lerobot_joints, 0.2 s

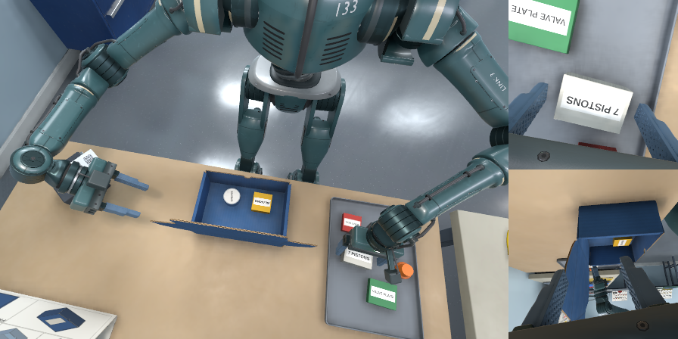R joints 34 56 -23 78 109 -94 89, 465 -322 172, -1 77 -64, -99 -12 -13, 60. L joints 65 52 -89 101 62 -67 50, 475 247 37, 20 -1 -98, -7 -100 0, 99. Torso joints 416. Base. Camera 599 -21 757, -41 -7 -91, -18 98 1
{"right_j1.pos": 34.2, "right_j2.pos": 55.6, "right_j3.pos": -23.2, "right_j4.pos": 78.5, "right_j5.pos": 109.2, "right_j6.pos": -93.5, "right_j7.pos": 88.7, "right_grip.pos": 54, "left_j1.pos": 65.3, "left_j2.pos": 52.1, "left_j3.pos": -89.0, "left_j4.pos": 100.9, "left_j5.pos": 61.8, "left_j6.pos": -67.3, "left_j7.pos": 50.0, "left_grip.pos": 90, "t1.pos": 416.2, "forward.pos": 0.0, "left.pos": 0.0, "turn_left.pos": 0.0}

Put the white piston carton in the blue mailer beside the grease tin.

{"right_j1.pos": 34.2, "right_j2.pos": 55.6, "right_j3.pos": -23.2, "right_j4.pos": 78.5, "right_j5.pos": 109.2, "right_j6.pos": -93.5, "right_j7.pos": 88.7, "right_grip.pos": 54, "left_j1.pos": 63.9, "left_j2.pos": 51.1, "left_j3.pos": -89.4, "left_j4.pos": 98.9, "left_j5.pos": 60.7, "left_j6.pos": -65.7, "left_j7.pos": 49.7, "left_grip.pos": 90, "t1.pos": 416.2, "forward.pos": 0.0, "left.pos": 0.0, "turn_left.pos": 0.0}
